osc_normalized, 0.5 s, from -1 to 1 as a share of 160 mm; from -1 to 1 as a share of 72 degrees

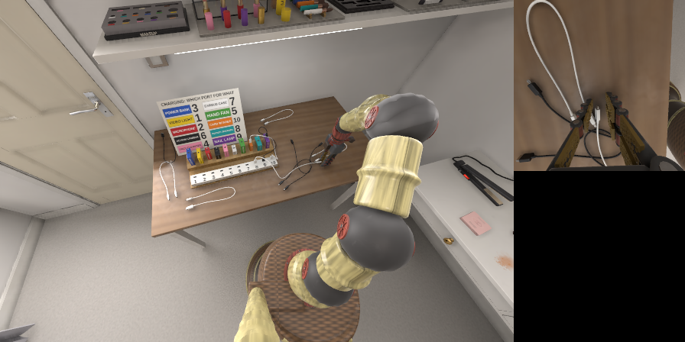R 589 -187 22, -1 0 -100, -98 -20 1, 27. Base. Camera 45 189 827, 51 0 -86, 1 -100 0

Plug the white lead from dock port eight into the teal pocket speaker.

[-0.020, 0.086, 0.003, 0.000, 0.000, 0.000, 0.60, 0.000, 0.000, 0.000]
